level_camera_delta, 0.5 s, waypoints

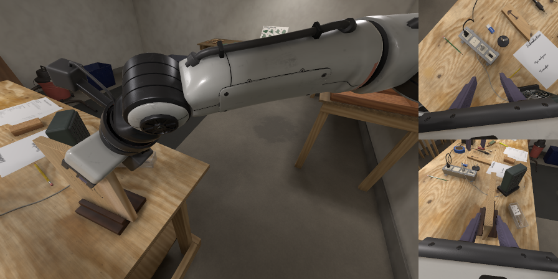R -222 255 226, -66 71 26, 37 0 93, 42. L -567 221 264, -28 96 -10, -35 0 94, 65. Base. Head 0 39. Camera 471, 0 63 78, 100 0 0

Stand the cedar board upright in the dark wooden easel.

R565412474 L500500500 B500500500 E500500
